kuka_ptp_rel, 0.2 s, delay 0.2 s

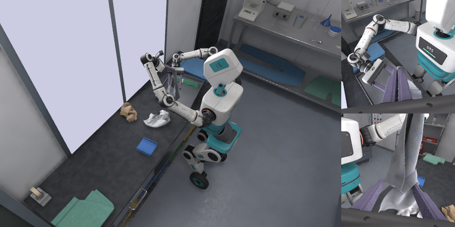R joints 115 19 -119 73 7 75 85, 417 70 285, -50 77 -39, 84 55 0, 80. L joints 123 28 -81 46 154 -115 -60, 424 118 495, -33 -69 -64, -90 43 1, 3. Torso joints 252. Base. Camera -290 1231 1639, 33 -53 -78, -81 -58 6

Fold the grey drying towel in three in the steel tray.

R: PTP_REL {A1 0.07, A2 -0.39, A3 0.03, A4 -0.61, A5 -0.02, A6 0.23, A7 0.20}
R: GRIP(29.5)
L: GRIP(5.5)
